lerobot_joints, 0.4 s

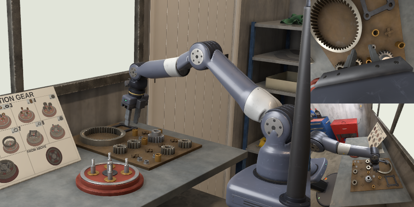R joints 5 65 37 0 66 0, 743 -58 94, 20 -2 -98, -8 -100 0, 38. Torso joints 542. Base. Camera -532 1414 673, 60 -76 -25, -78 -62 2
{"j1.pos": 4.9, "j2.pos": 65.3, "j3.pos": 37.2, "j4.pos": 0.1, "j5.pos": 66.0, "j6.pos": -0.1, "grip.pos": 35, "t1.pos": 541.6, "forward.pos": 0.0, "left.pos": 0.0, "turn_left.pos": 0.0}

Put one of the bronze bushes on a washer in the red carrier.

{"j1.pos": 10.5, "j2.pos": 75.3, "j3.pos": 20.1, "j4.pos": 4.4, "j5.pos": 73.7, "j6.pos": -21.8, "grip.pos": 35, "t1.pos": 541.7, "forward.pos": 0.0, "left.pos": 0.0, "turn_left.pos": 0.0}
